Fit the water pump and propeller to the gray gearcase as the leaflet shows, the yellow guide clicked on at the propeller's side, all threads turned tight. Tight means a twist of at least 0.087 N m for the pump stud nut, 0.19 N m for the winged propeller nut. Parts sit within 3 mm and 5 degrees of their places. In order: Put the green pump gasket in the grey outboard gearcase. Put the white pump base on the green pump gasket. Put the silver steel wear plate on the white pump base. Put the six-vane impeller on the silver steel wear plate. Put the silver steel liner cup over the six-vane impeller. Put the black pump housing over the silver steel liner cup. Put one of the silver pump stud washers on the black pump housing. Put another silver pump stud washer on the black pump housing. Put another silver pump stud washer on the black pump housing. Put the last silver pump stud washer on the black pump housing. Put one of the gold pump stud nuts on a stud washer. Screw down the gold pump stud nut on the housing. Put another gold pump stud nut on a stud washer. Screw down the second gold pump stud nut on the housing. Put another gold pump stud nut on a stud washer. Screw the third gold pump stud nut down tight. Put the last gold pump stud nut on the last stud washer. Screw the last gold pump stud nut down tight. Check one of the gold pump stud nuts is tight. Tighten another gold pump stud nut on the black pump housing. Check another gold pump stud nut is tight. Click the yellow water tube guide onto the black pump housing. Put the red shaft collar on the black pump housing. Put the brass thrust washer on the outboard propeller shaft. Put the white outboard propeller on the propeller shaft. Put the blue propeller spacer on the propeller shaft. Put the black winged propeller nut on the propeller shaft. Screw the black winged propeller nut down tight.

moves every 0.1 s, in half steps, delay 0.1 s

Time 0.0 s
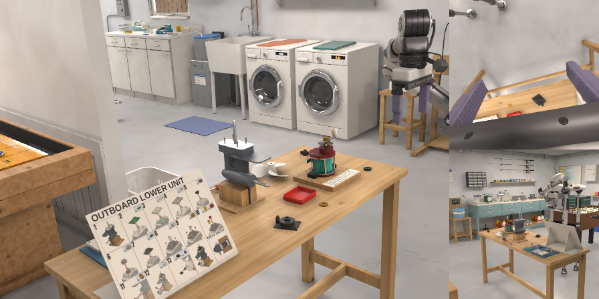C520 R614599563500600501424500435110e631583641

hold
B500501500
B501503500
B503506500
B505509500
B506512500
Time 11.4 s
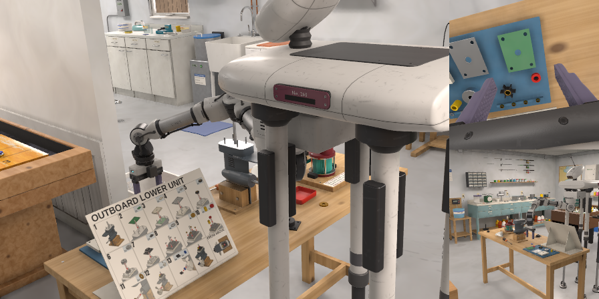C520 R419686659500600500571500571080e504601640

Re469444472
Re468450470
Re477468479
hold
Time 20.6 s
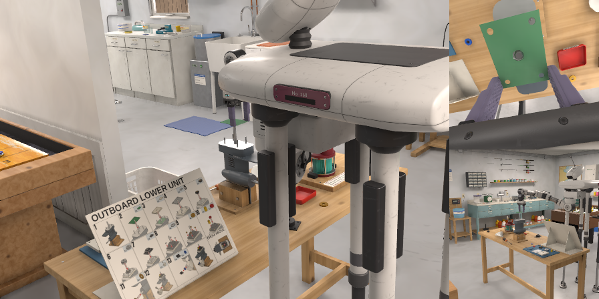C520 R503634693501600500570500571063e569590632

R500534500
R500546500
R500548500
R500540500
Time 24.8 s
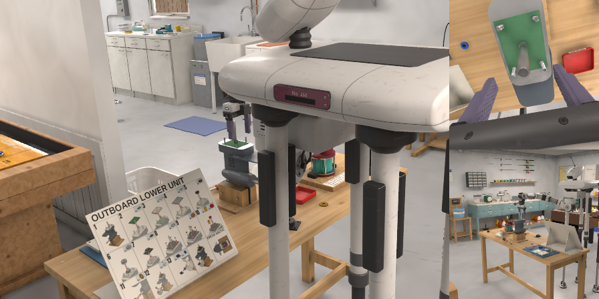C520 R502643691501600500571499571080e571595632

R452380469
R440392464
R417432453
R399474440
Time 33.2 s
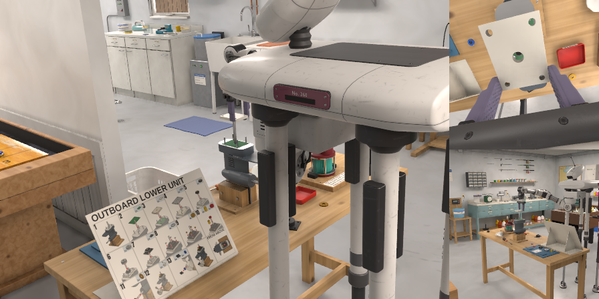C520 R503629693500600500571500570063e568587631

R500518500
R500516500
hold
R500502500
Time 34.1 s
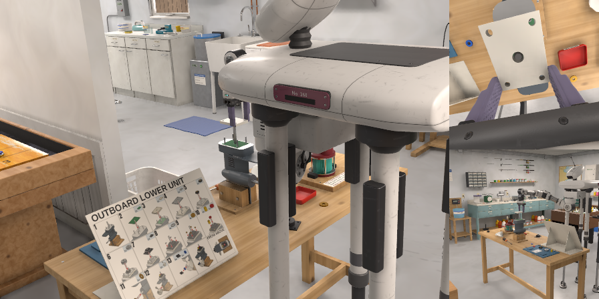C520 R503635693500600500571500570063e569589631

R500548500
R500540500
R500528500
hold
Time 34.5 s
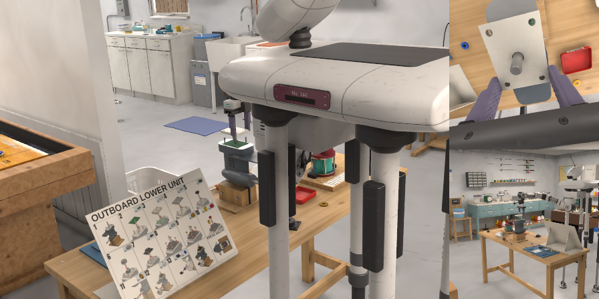C520 R503644693500600500571500570063e570593632

R500504500
hold
hold
R500506500
R500512500
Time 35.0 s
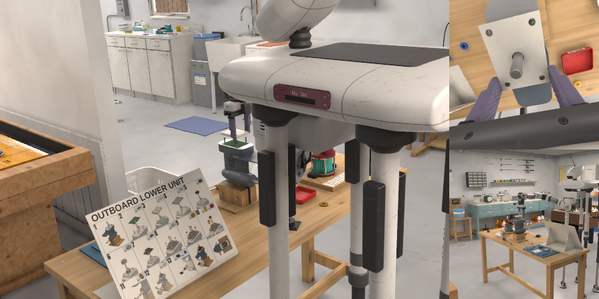C520 R503645693500600500571500570063e570594632

R500516500
R500514500
R500508500
hold
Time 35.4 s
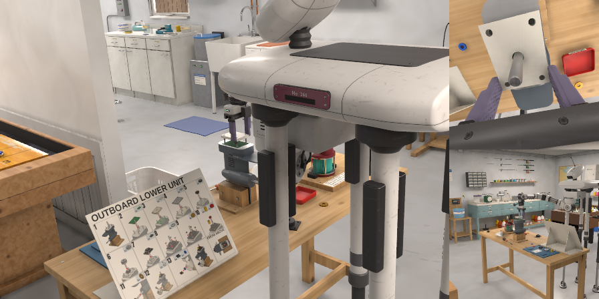C520 R503648693500600500571500570063e571595632

R500500500
hold
R500502500
R500514500
R500526500
R500528500
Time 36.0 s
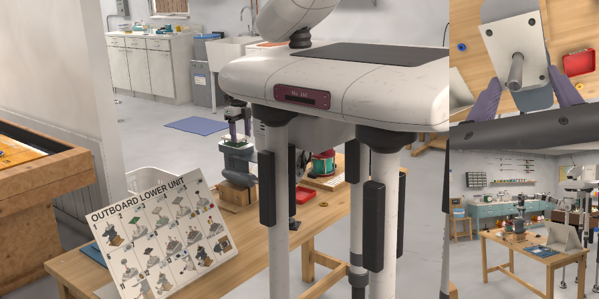C520 R503650693500600500571500570063e571596632

R500522500500500500512
R500512500
hold
hold
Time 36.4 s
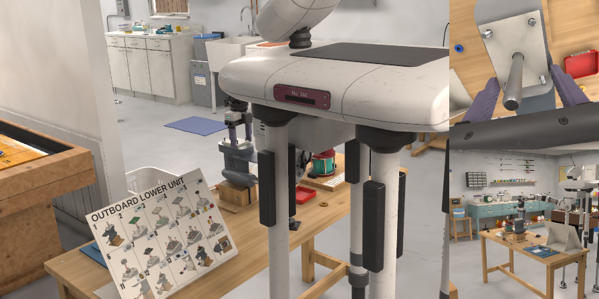C520 R503654693500600500571500570075e571598633

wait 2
R500488500
R500470500500500500505
R494448497
R487430492
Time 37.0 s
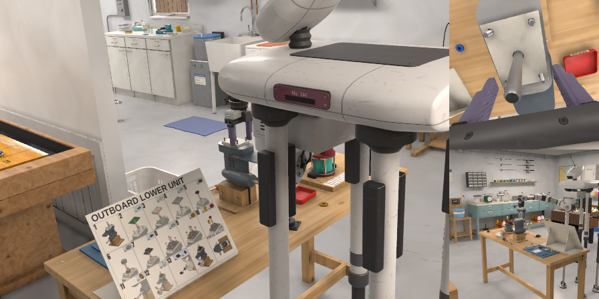C520 R503651693500600500571500570075e571596632

R476404487
R466386483
R453380476
R440394468
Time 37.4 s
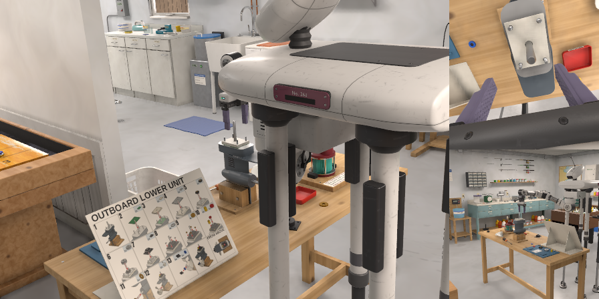C520 R499633691500600500571500570080e567588631

R419438457
R400490448
R394540446
R398568448
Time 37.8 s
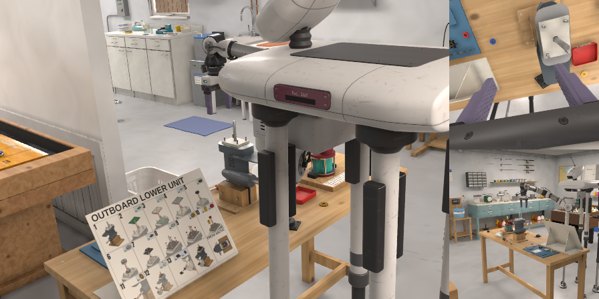C520 R483619682500600500571500570080e556580632

R406584451e458538531
R409590454e455558536
R411594454e451560534
R413592454
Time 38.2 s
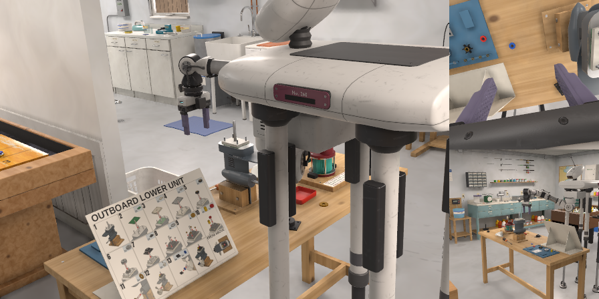C520 R463635672501600500571500570080e547587638

R413590454
R413592454
R413594454500502502500
R413592454
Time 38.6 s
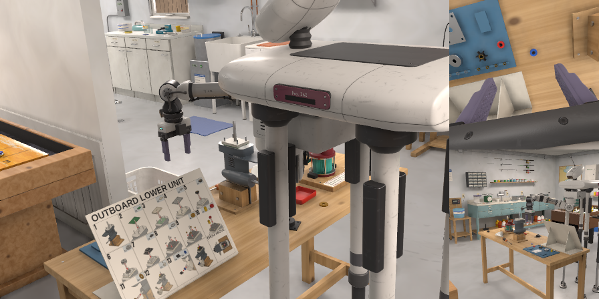C520 R445654662501600500571500570080e534597643

R413590454
R413592454
R413592454
R413592454
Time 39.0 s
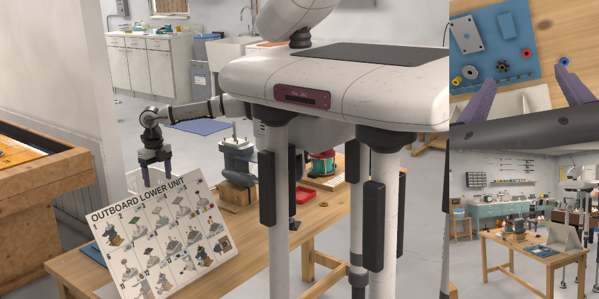C520 R428673652500600500572500570080e518606644

R413592454
R415592454
R421588459
R430582465
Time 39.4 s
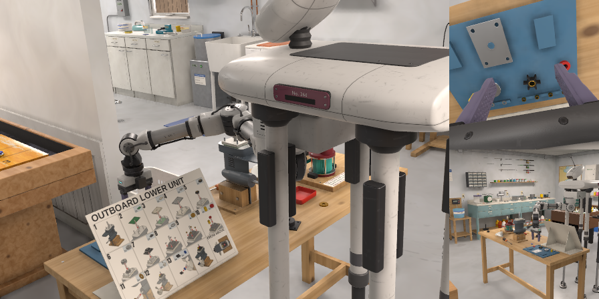C520 R410692643500600500572500569080e499617641

R451570475
R472552486
R491528495
hold
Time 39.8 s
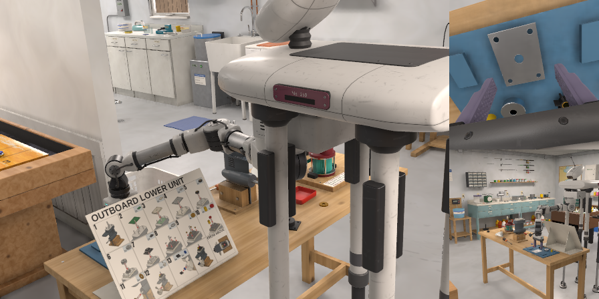C520 R399707637500600500572500570080e487626636

R500500500
hold
R500502500
R500510498
R500518498
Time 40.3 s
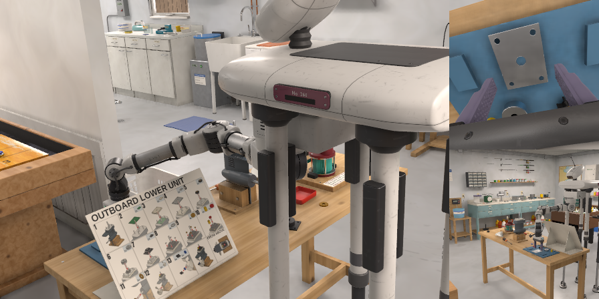C520 R399708637500600500572500570080e487627635

R500520500
R500516500
R500508500
hold
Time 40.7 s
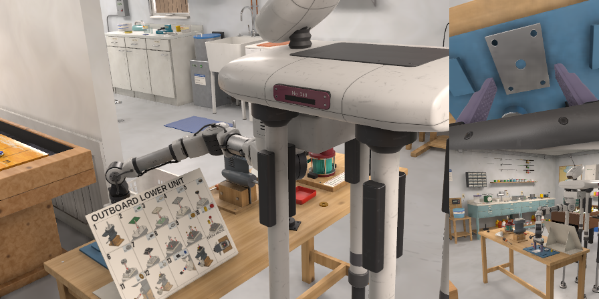C520 R399712637500600500572500569080e487629635

hold
R500502500500500500495
hold
hold
hold
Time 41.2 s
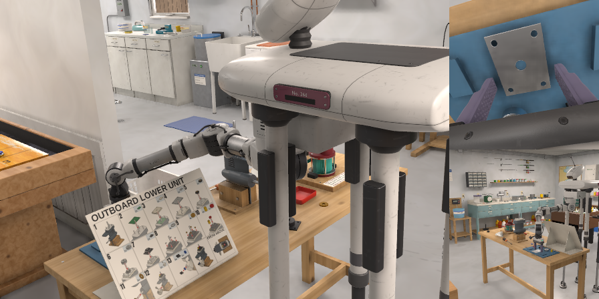C520 R399712637500600500572500569080e487629635

R500498500500500500495
hold
R500500500500500500495
hold
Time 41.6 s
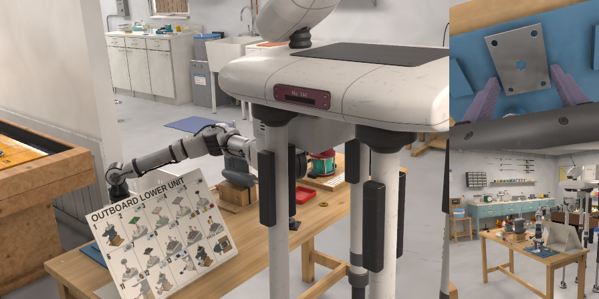C520 R399712637500600500572500570070e487629635

R500500500500500500495
hold
R500500500500500500495
hold
R500500500500500500495
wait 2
R508470503
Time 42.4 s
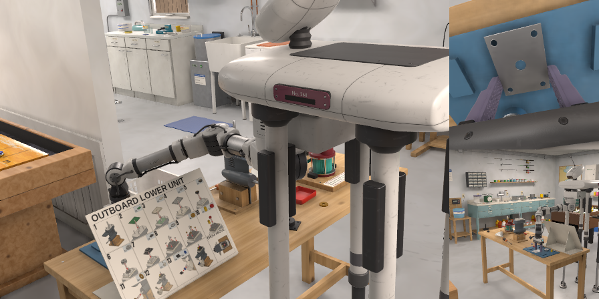C520 R399712637500600500572500569063e487629635

R521436511
R545410528
R569402539
R585402547
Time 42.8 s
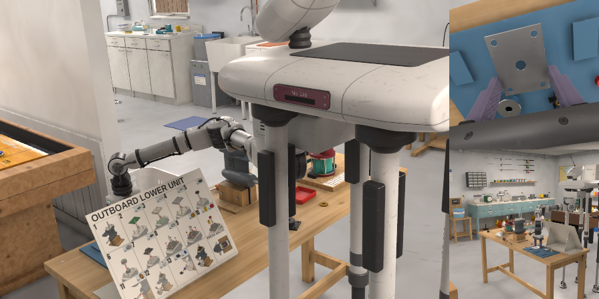C520 R403702639499600500572500570063e492622638

R586402548
R588402550
R588402550
R588402550e586452505
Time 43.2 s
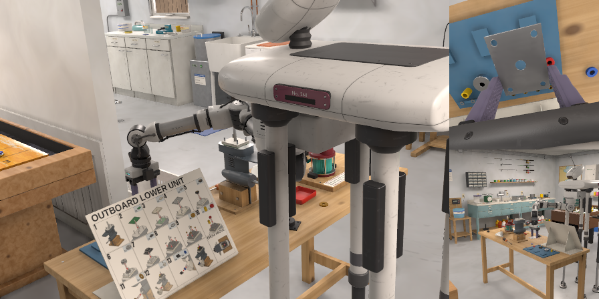C520 R420682649499600500572500570063e511610644

R588404550500498498500e581458501
R588404548
R588404548
R588404550
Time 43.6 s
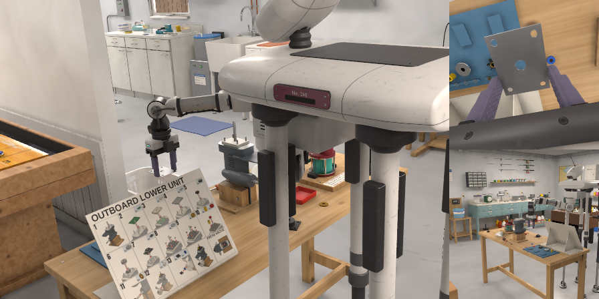C520 R438662659500600500571500570063e529600644

R588406550
R590410552
R594414553
R600422556
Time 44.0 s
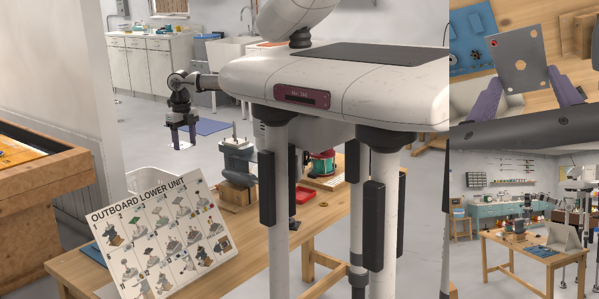C520 R457642670500600500571500570063e543592640

R605432558
R611450563
R615466564
R613486563
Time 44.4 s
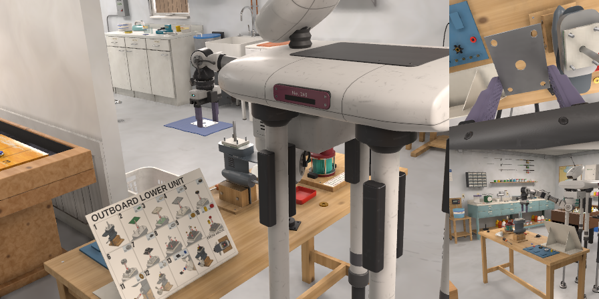C520 R478628682500600500571500570063e555587636

R605502558
R577518542
R547526526
R520518513
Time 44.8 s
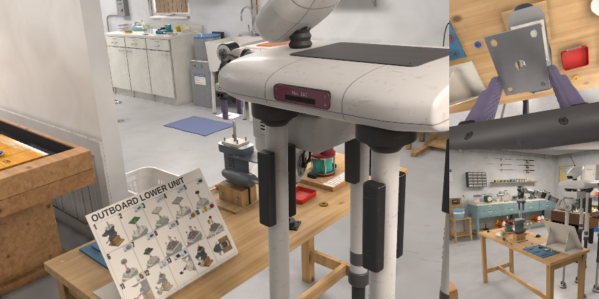C520 R499628693500600500571501570063e564589633

hold
hold
hold
hold
hold
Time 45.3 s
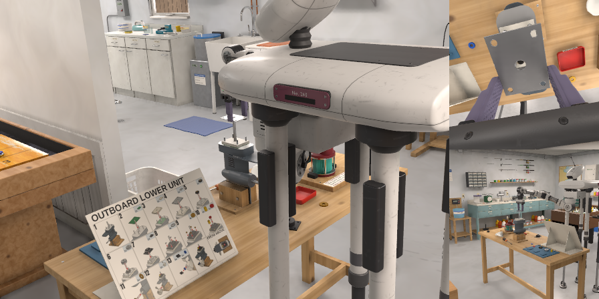C520 R501630695500600500571500570063e565590633

R498500500
hold
R498502500
hold
R500500500
R500500500
R502506500
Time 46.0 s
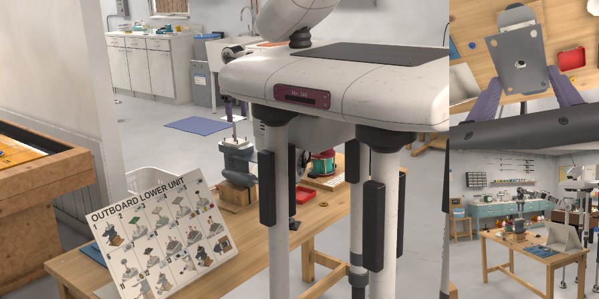C520 R501630695500600500571500570063e565590633

R502514500
R502516500
R500512500
R500506500
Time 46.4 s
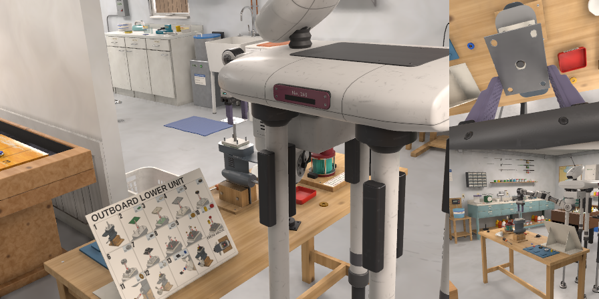C520 R501633695500600500571500570063e566591633

hold
R500500500
hold
R500502500
R500518500
R500534500
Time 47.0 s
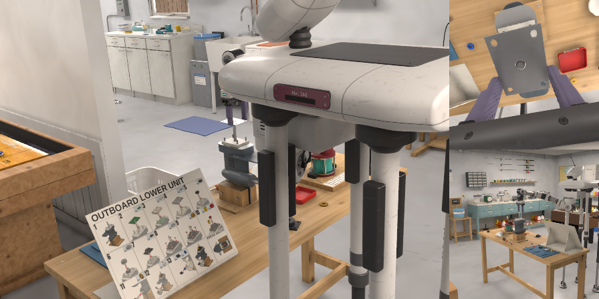C520 R501634695500600500571500570063e566592633

R500546500
R500548500
R500540500
R500528500
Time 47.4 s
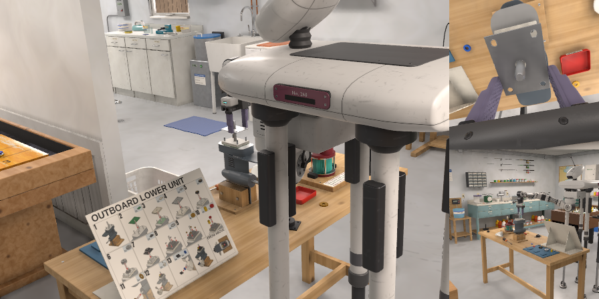C520 R501643695500600500571500570063e568596634

hold
hold
R500500500
hold
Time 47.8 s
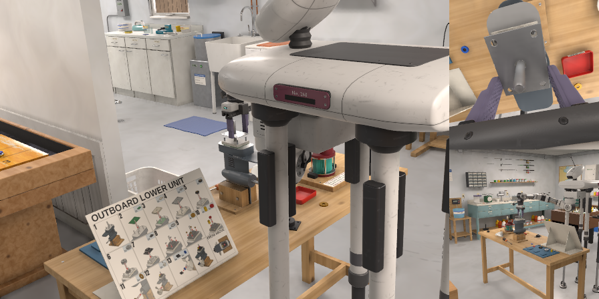C520 R501646695500600500571500570063e568597634

R500500500
hold
hold
R502498500
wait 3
R500506500
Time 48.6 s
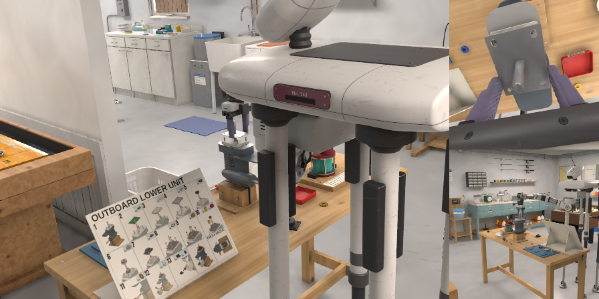C520 R501646695500600500571500570063e568597634

R500514500
R500518500
R500514500
R500508500
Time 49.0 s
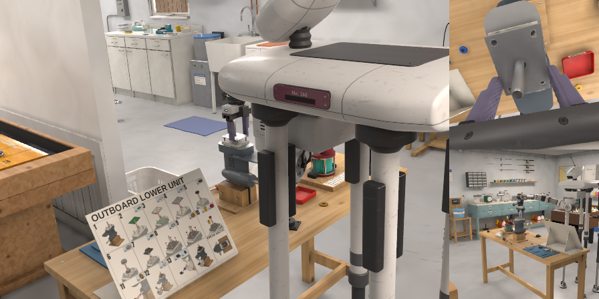C520 R501648695500600500571500570063e569598634

hold
hold
hold
R500512500
R500524500500500500512
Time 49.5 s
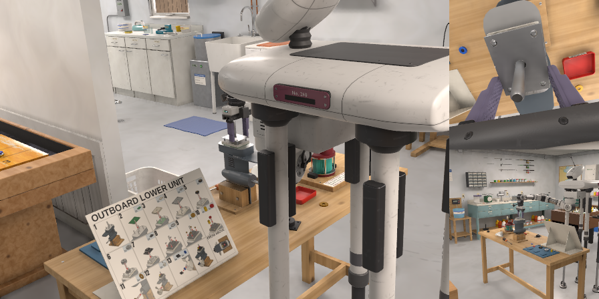C520 R501649695500600500571500570063e569599634

R500520500
hold
hold
hold
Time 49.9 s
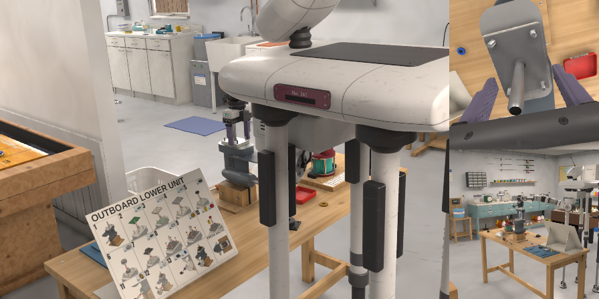C520 R501652695500600500571500570075e569600635

hold
R500486500
R500470500500500500495
R495448495
R491430493
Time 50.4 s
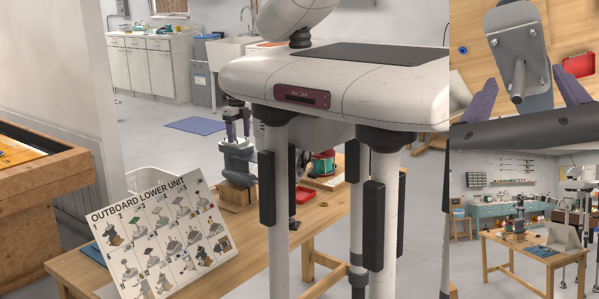C520 R501648695500600500571500570075e569599634

R482404485500502500500
R474384480500504500495
R462378471500504500500
R449394459500504500495
